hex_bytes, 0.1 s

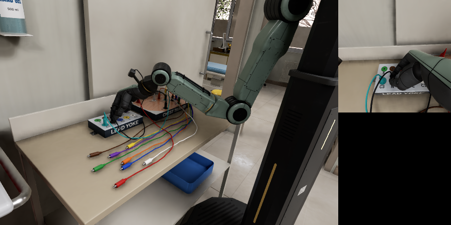R -191 361 753, -43 82 -38, -54 11 84, 0, tips 17 44 149, 22 68 150, 8 54 76, -13 52 67. Base. Camera 424, 4 40 92, 100 -9 0

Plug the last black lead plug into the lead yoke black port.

8097FE7F1800800800FEB7FA7E480B7FC81880C800800800800800800800800800
